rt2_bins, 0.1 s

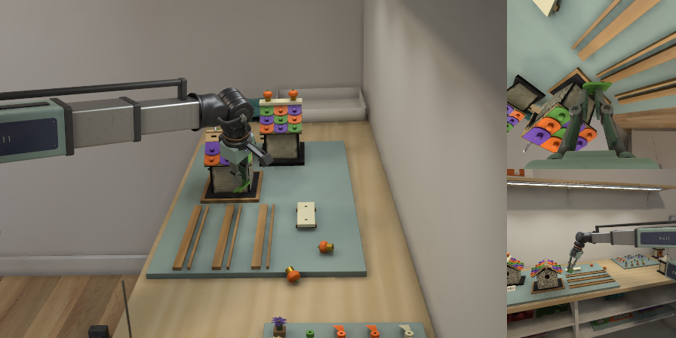R 562 -557 110, 42 2 -91, -72 62 -32, 11. Base. Camera -977 -720 730, 93 8 -36, 6 -100 -5

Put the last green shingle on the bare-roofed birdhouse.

0 126 129 132 114 129 147 255 128 128 128
